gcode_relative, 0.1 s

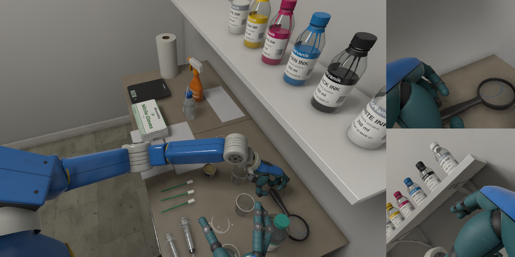R 502 7 1180, 21 98 6, 93 -21 30, 96, tips 15 -12 123, 21 106 124, 4 106 125. L 730 81 956, 1 -47 -88, -100 2 -2, 23, tips 16 -21 106, 17 -73 107, 6 -44 74. Camera 377 -106 1612, 24 63 -74, 93 -36 0

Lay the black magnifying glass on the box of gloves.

T2 G91 G1 X8.0 Y-5.5 Z-10.6 A0.0 B0.0 C0.0 S22.5
